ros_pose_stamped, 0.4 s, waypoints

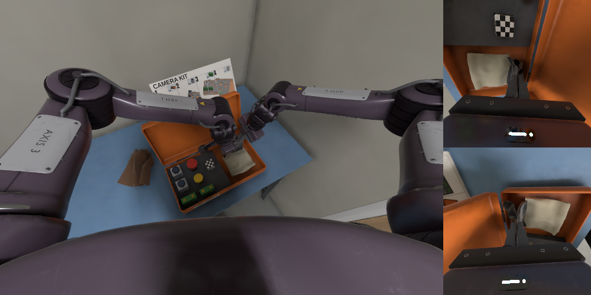R 538 -114 125, 14 30 -94, -86 -43 -27, 3. L 501 -37 125, 33 -7 -94, 87 42 27, 3. Base. Head -3 58. Camera 126 -5 724, 52 -2 -85, -5 -100 0
right_pose: {position: {x: 0.5382, y: -0.1138, z: 0.1253}, orientation: {x: -0.845, y: 0.508, z: 0.016, w: 0.167}}
right_gripper: {position: 0.0026}
left_pose: {position: {x: 0.5010, y: -0.0373, z: 0.1253}, orientation: {x: 0.535, y: 0.828, z: 0.060, w: 0.160}}
left_gripper: {position: 0.0028}
base: {forward: 0.0000, left: 0.0000, turn_left: 0.000}
head: {pan: -0.049, tilt: 1.019}

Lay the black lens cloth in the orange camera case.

right_pose: {position: {x: 0.5122, y: -0.1278, z: 0.1032}, orientation: {x: -0.845, y: 0.507, z: 0.015, w: 0.168}}
right_gripper: {position: 0.0033}
left_pose: {position: {x: 0.4748, y: -0.0509, z: 0.1032}, orientation: {x: 0.535, y: 0.827, z: 0.062, w: 0.161}}
left_gripper: {position: 0.0000}
base: {forward: -0.0001, left: -0.0004, turn_left: 0.000}
head: {pan: -0.049, tilt: 1.018}
